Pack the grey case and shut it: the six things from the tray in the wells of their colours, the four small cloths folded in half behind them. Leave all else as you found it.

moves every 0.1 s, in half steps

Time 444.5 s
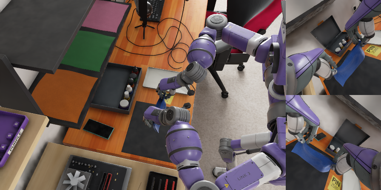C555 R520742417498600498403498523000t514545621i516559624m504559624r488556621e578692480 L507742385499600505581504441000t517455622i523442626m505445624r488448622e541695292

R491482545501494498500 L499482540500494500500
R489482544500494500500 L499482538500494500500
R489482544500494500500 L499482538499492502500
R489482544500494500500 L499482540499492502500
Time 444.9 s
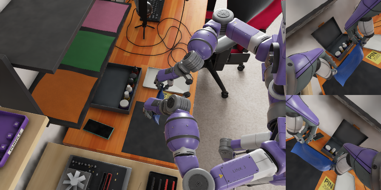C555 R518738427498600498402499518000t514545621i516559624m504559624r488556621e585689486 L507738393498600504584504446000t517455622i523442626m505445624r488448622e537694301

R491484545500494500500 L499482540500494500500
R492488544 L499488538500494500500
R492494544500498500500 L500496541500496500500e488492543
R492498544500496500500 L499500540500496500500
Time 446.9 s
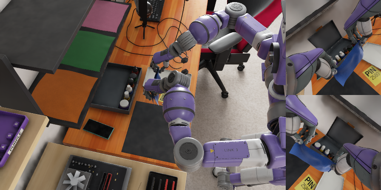C555 R514735450498600498401499511000t514545621i516559624m504559624r488556621e600687494 L507736415498600504588504453000t517455622i523442626m505444624r488448622e532693325

hold
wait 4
Re502510501
Re501532498
Re502544496
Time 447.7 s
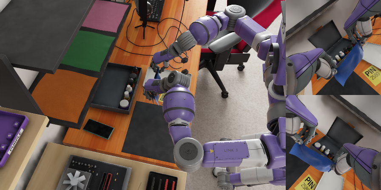C555 R514735450498600498401499511000t514545621i516559624m504559624r488556621e600690494 L507736415498600504588504453000t517455622i523442626m505444624r488448622e532694325

Re501548494
Re500550491
R500502500e500552488
Re499554486
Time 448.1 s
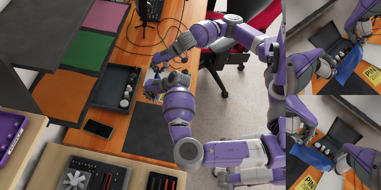C555 R514735450498600497401499511000t514545621i516559624m504559624r488556621e600700492 L507736415498600504588504453000t517455622i523442626m505444624r488448622e532693325

Re496556482
Re496556477
Re494556474
Re492558468
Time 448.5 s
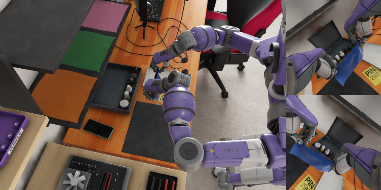C555 R514736450498600497401499511000t514545621i516559624m504559624r488556621e599712487 L507736415498600504588504453000t517455622i523442626m505444624r488448622e532693325

Re491562463
Re490556460
hold
Re497512489
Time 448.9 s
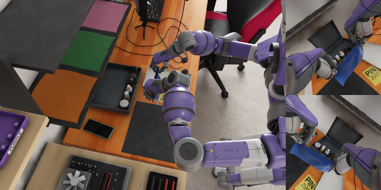C555 R514735450498600497401499511000t514545621i516559624m504559624r488556621e598723480 L506736415498600504588504453000t517455622i523442626m505444624r488448622e532693325

hold
hold
hold
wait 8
B501500500
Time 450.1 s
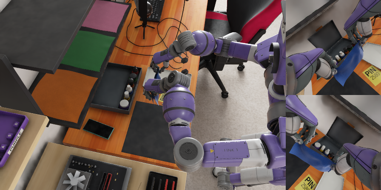C555 R514735450498600498401499511000t514545621i516560624m504559624r488556621e597724480 L507736415498600504588504453000t517455622i523442626m505444624r488448622e532693325

B502499500
B503499500
B504499500
B505499500
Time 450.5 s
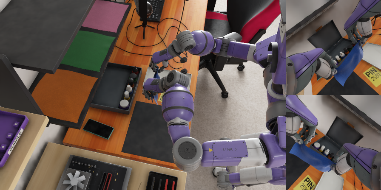C555 R513735450498600498401499511000t514545621i516560624m504559624r488556621e596724480 L505736416498600504588504453000t517455622i523442626m505444624r488448622e531693326

B506498500
B507498500
B508498500
B509497500
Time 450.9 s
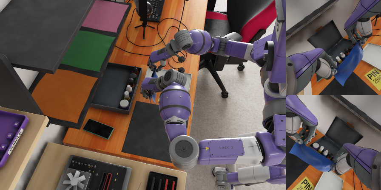C555 R510735452498600498401499511000t514545621i516560624m504559624r488556621e593724482 L503736417498600504588504453000t517455622i523442626m505444624r488448622e528693328

B509497500
B509497500
B510497499
B510497499
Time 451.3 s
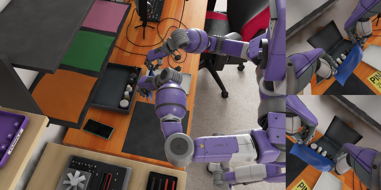C555 R507735454498600498401499511000t514545621i516560624m504559624r488556621e590724484 L499736420498600504588504453000t517455622i523442626m505444624r488448622e524693330

B510497500
B510497500
B510497500
B510497500
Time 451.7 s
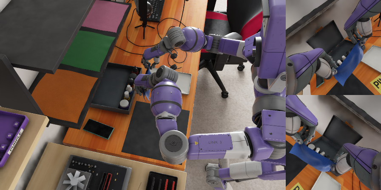C555 R503735456498600498401499511000t514545621i516560624m504559624r488556621e586724486 L495736422498600504588504453000t517455622i523442626m505444624r488448622e520693332

B510497500
B509498500
B508498500
B508498500
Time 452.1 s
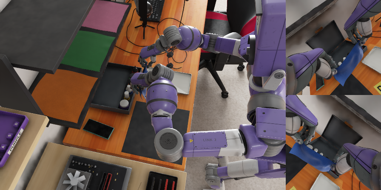C555 R499736458498600498401499511000t514545621i516560624m504559624r488556621e582724488 L492736424498600504588504453000t517455622i523442626m505444624r488448622e517693334

B507498500
B506498500
B505498500
B504499500
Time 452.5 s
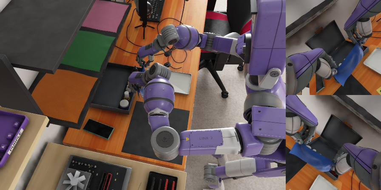C555 R497736460498600498401499511000t514545621i516560624m504559624r488556621e580724489 L489736425498600504588504453000t517455622i523442626m505444624r488448622e514693335

B504499500
hold
hold
hold
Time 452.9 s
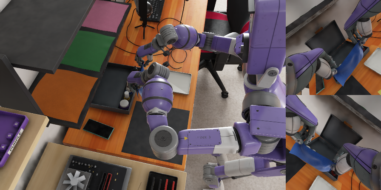C555 R495736460498600498401499511000t514545621i516560624m504559624r488556621e579724490 L488736426498600504588504453000t517455622i523442626m505444624r488448622e513693336

hold
hold
hold
R500500500 L500500500
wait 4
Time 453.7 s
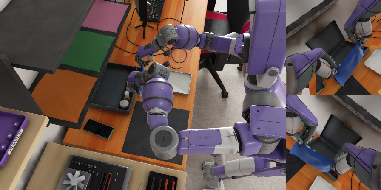C555 R496735460498600498401499511000t514545621i516560624m504559624r488556621e579724490 L488736426498600504588504453000t517455622i523442626m505444624r488448622e513693336

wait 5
R500500500 L500500500
hold
hold
hold
hold
R499500497 L499500497
R498500495 L499500493 B500497500
R497500489 L498500487 B500494500
R497500485 L497500485 B500491500
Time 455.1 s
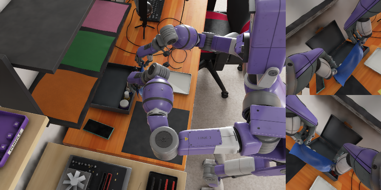C555 R495735460498600498401499511000t514545621i516560624m504559624r488556621e578724490 L488736425498600504588504453000t517455622i523442626m505444624r488448622e514693336

R496500482 L494500481 B500490499
R495500477 L493500476 B499488499
R492500473 L493500471 B499486500
R492500473 L495500472 B500486500
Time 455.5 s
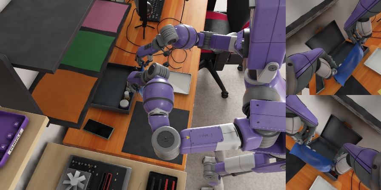C555 R496735460498600498401499511000t514545621i516560624m504559624r488556621e576724493 L488736426498600504588504453000t517455622i523442626m505444624r488448622e515694336

R492502473 L492500473 B500486499
R492500473 L490500472 B500486499
R495500477 L496500475 B499487500
R495500479 L496500477 B499489500
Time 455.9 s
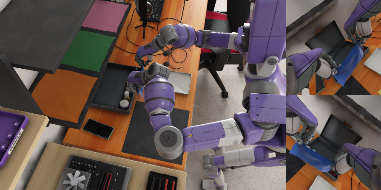C555 R496736460498600498401499511000t514545621i516560624m504559624r488556621e574725496 L488736426498600504588504453000t517455622i523442626m505444624r488448622e518694336

R496500482 L496500482 B500491500
R496500486e492506489 L496500486 B500494500
R497500494 L497500494 B500497500
hold
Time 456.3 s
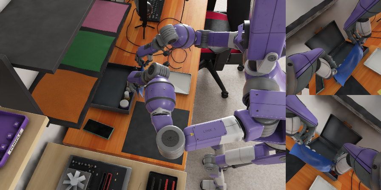C555 R495736460498600498401499512000t514545621i516560624m504559624r488556621e573726497 L488736426498600504588504453000t517455622i523442626m505444624r488448622e519694337

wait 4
R500500500
hold
hold
R500498500 L500498500
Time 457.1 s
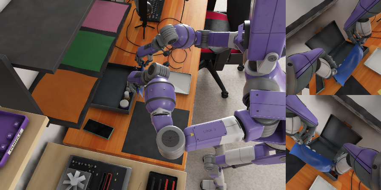C555 R495735460498600498401499511000t514545621i516560624m504559624r488556621e573726497 L488736426498600504588504453000t517455622i523442626m505444624r488448622e519694337

Re496504500 Le498504499
R500498500e491510500 L500498500e496508500
Re487514502 Le496512500
Re486516501 Le495514502
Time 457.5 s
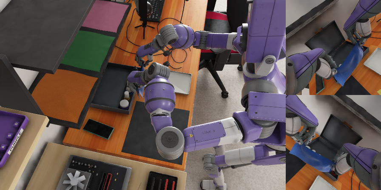C555 R496735460498600498401499511000t514545621i516560624m504559624r488556621e572727497 L488735426498600504588504453000t517455622i523442626m505444624r488448622e518696337

Re482518499 Le493516501
Re479520500 Le492518502
R500498500e478520502 Le492520502
Re478520499 Le492520502
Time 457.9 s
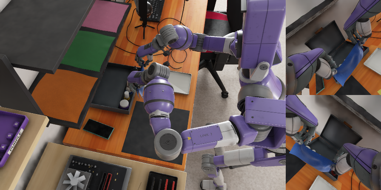C555 R495735460498600498401499511000t514545621i516560624m504559624r488556621e568732497 L488735426498600504588504453000t517455622i523442626m505444624r488448622e517700337

Re478520499 Le492520502
Re478520499 Le492520502
Re478520499 Le491520504
Re478518499 Le491520504
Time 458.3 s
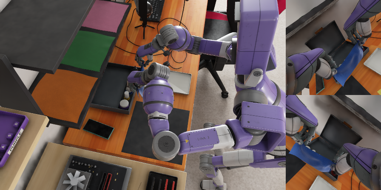C555 R495735460498600498401498511000t514545621i516560624m504559624r488556621e563736497 L488735426498600504588504453000t517455622i523442626m505444624r488448622e515704338

R500500500e480516498 L500500500e494516503
R500502500e485514499 Le494514503
Re488510500 Le496512503
Re491508500 L500502500e496508503
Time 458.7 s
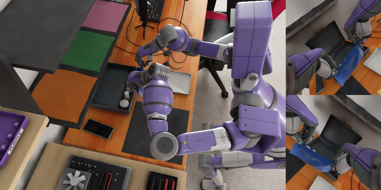C555 R495735460498600498401498511000t514545621i516560624m504559624r488556621e559739497 L488735426498600504588504453000t517455622i523442626m505444624r488448622e513708339

Le497506501
hold
hold
hold
hold
